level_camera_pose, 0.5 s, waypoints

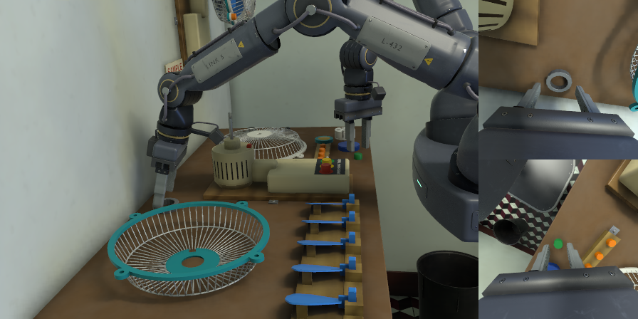R 272 370 1168, 0 100 0, -92 0 -40, 34. L -186 371 937, -27 96 3, -11 0 -99, 70. Base. Camera 407, -2 31 95, 100 8 0
R568592542500600500408500460034 L453593484473596503489500401070 B500500500

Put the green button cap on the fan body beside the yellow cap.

R568598542501600500409501460034
